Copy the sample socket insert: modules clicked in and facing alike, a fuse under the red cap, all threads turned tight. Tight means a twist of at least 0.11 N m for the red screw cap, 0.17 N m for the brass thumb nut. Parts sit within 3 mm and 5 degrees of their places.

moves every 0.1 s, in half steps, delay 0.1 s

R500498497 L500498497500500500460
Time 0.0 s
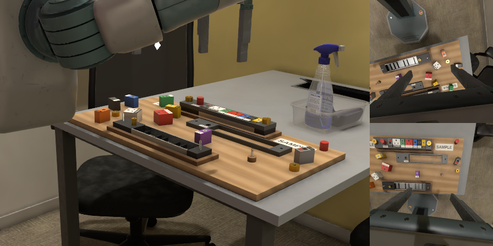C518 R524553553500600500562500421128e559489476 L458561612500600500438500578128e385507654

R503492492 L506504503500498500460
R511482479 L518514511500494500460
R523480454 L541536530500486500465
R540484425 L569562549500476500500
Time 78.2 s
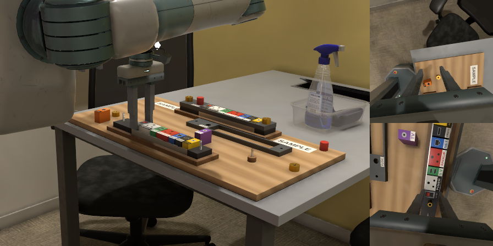C518 R472611590500600501429501429043e531518534 L427584650500600500571500570056e343524646

R500504497
R500500497
hold
hold
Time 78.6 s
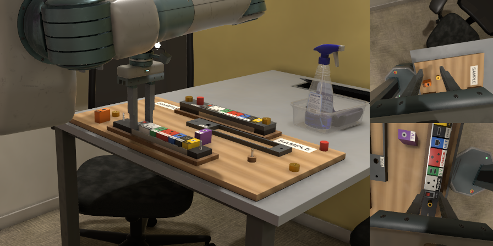C518 R472611590500600500429500429043e531518534 L427585650500600500571500570056e343525646

hold
hold
hold
R500500497500500500529
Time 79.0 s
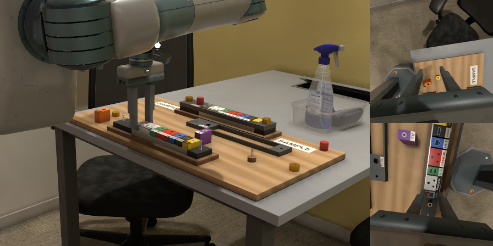C518 R472611590500600500429501429043e531518534 L427584650500600500571500570056e343524646

hold
hold
hold
R502490496
R503478497
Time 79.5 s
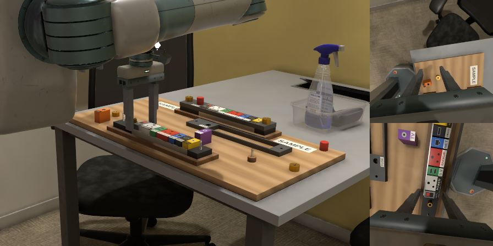C518 R472611590500600500429500429072e531518534 L427584650500600500571500570056e343524646

R518464499
R538452503
R572454505
R604468508
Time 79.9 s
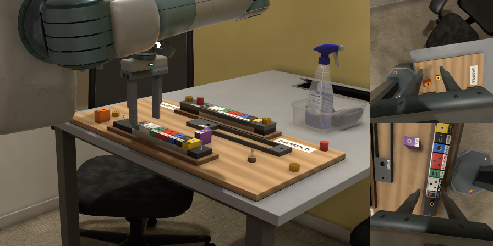C518 R478604591500600500429501429072e534514531 L427584650500600500571500570056e343524646

R633486509
R651494511
R661500513
R664504513
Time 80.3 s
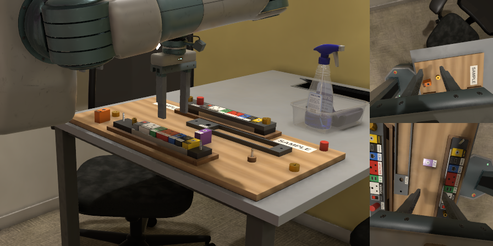C518 R501602593500600500429500429072e543515521 L427584650500600500571500570056e343524646

R659514512
R648526511
R624540509
R593550507
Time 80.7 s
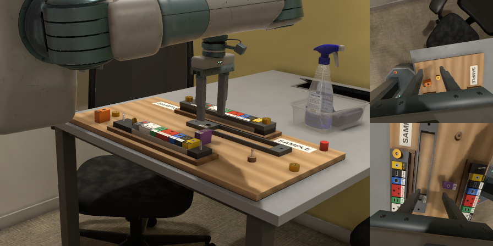C518 R526606596499600500429500429072e548520515 L427584650500600500571500570056e342524646

R559548503
R530536500
R513520499
R501508499
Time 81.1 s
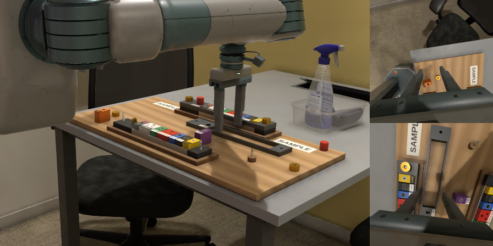C518 R534613596500600500429500429072e549524515 L427584650500600500571500570056e342524646

hold
hold
hold
hold
R499510499
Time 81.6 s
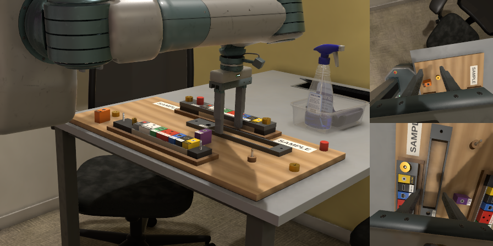C518 R534614596500600500429500429072e549525515 L427584650500600500571500570056e342524646

R496520498499502501500
R496524498
R499518499
hold
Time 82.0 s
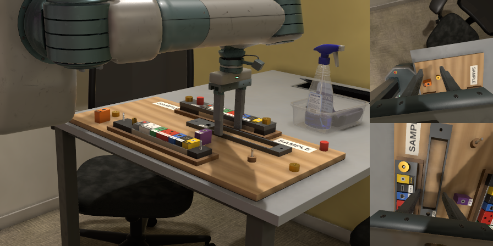C518 R534615597501600501429501430072e548526515 L427584650500600500571500570056e342524646

R499518499499500501460
R499518499497500503460
R497516497497500503460
R495516491497500503490
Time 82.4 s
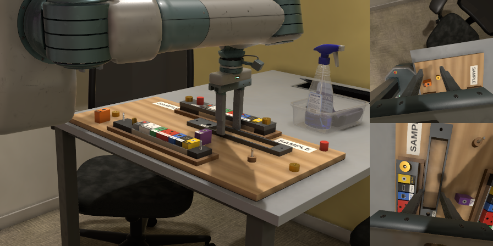C518 R534615597502600501428502430057e548526515 L427584650500600500571500570056e343524646

R495514491496500504490
R488502490496500504490
R477484486
R449450479
R420416475e499438496
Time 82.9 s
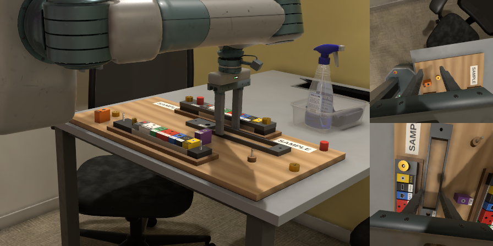C518 R532615596500600500428500430057e549525515 L427584650500600500571500570056e342524646

R381402465e494426500
R355416456e485432511
R337446451500498500500e476452524
R332472452e467468538
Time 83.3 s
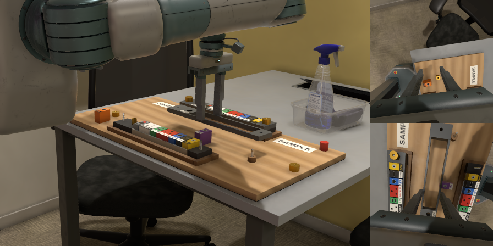C518 R513601591500600500428500430057e547513516 L427584650500600500571500570056e342525646

R341490453e464482544
R359498458e462490545
R394506467
R427514477
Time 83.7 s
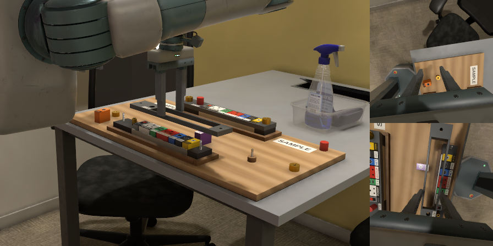C518 R488599584501600500429501430057e541510523 L427584650500600500571500570056e342524646

R461522487
R482526492
hold
hold
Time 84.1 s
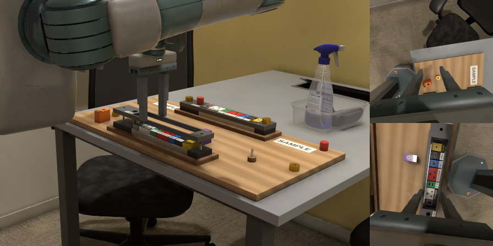C518 R481603582500600500429500430057e540512525 L427584650500600500571500570056e343524646

R500500497
hold
hold
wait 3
R499494499
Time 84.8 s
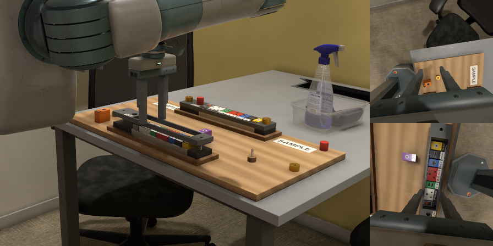C518 R481604582500600500429500430057e540513525 L427584650500600500571500570056e342524646

R499490499
R499494499
R500500497
R500508497
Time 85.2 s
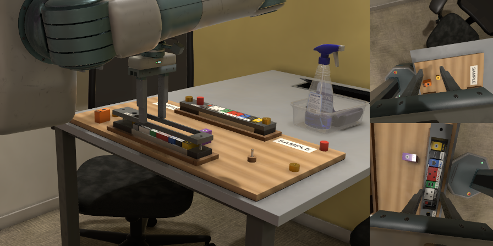C518 R481603582500600500429500430057e539512525 L427584650500600500571500570056e342524646

R500512497
R500510497
hold
R499500499
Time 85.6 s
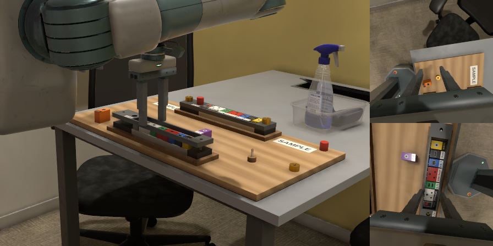C518 R481605582500600500429500430057e540514525 L427584650500600500571500570056e342524646

hold
hold
hold
R500504497
R500512497
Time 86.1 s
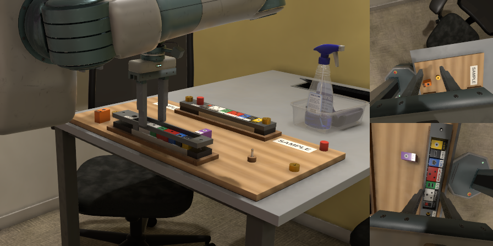C518 R481605582500600500429500430057e539514525 L427584650500600500571500570056e342524646

R500518497
R499518499
R499514499
R499510499
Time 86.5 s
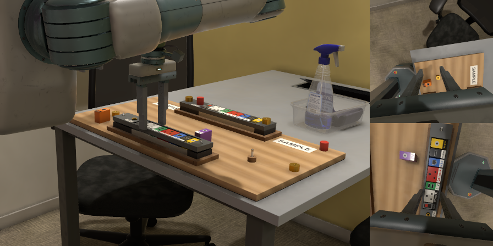C518 R481608582500600500429500430057e539516526 L427584650500600500571500570056e342524646

hold
hold
hold
R500502497
R500500497
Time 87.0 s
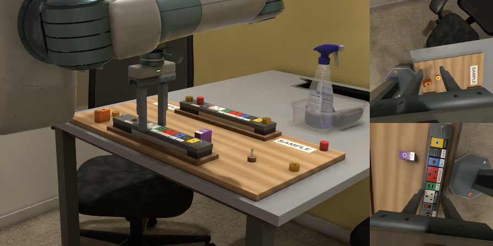C518 R481609582501600500429501430057e539516526 L427584650500600500571500570056e343524646

R500498497
hold
hold
R500500497500500500512
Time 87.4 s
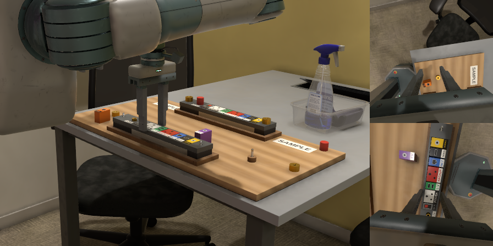C518 R481609582500600500429500430057e539516526 L427584650500600500571500570056e343525646

hold
hold
hold
R500490497
R503476494
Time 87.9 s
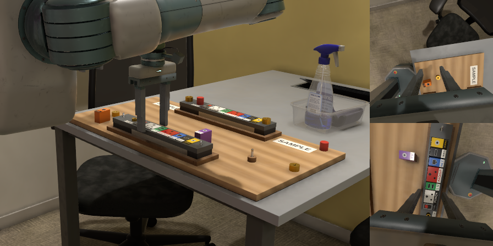C518 R481609582500600500429500430069e539516526 L427584650500600500571500570056e342524646

R520458487500504500500
R544446474500508500500
R579450456500516500460
R613468437500522500460e568472400
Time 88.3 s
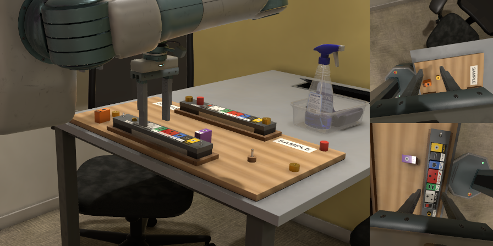C518 R485602580500600500427500431068e544511520 L427584650500600500571500570056e342524646

R639486424500532500472
R654496417500538500500
R657498414500544500500
R660498414500544500500
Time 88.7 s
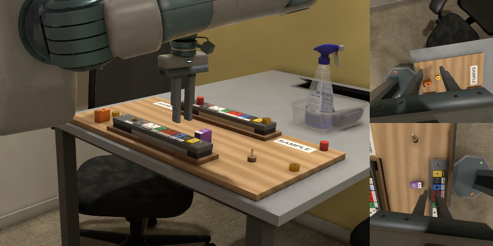C518 R508600568500600500416500446026e557509498 L427584650500600500571500570056e342525646

R655500415500542500500e549502364
R651504419499536499500e539502373
R631516430499528499500
R605536443499522499500
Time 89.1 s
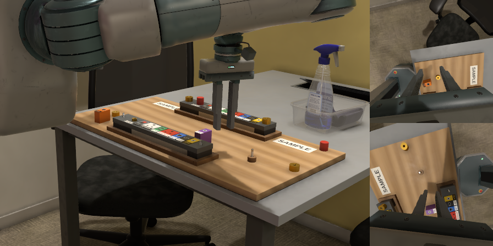C518 R533600555499600500406500467026e564510476 L427584650500600500571500570056e342525646

R568548462
R536548478
R515534489
hold
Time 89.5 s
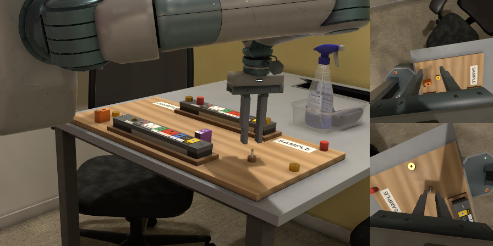C518 R545607549500600500403500474026e566515470 L427584650500600500571500570056e342525646

R500504497501502499500
hold
R499498499
R499498499500500500500
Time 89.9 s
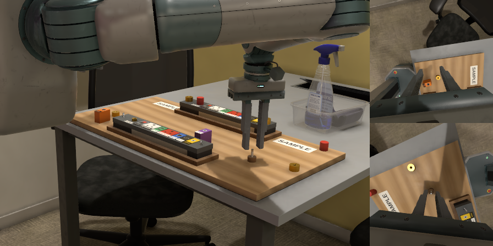C518 R545609548500600500403500475026e566516470 L427584650500600500571500570056e342525646

hold
hold
R501510499
R501518499
R501522499
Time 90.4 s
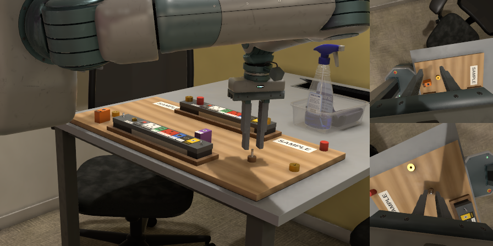C518 R545610548500600500403500475026e566516470 L427584650500600500571500570056e342525646

hold
R499506499
hold
hold
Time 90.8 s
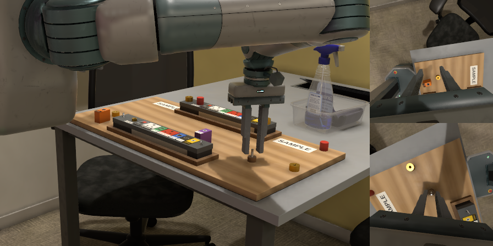C518 R545612549500600500403500475026e566518470 L427584650500600500571500570056e342525646

hold
hold
R500500497500500500497
hold
R500498497500500500497
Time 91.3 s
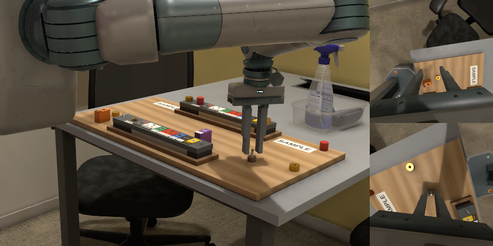C518 R545612549500600500403500475023e566518471 L427584650500600500571500570056e342525646

R500498497
R500498497500500500497
hold
R500498497500500500497
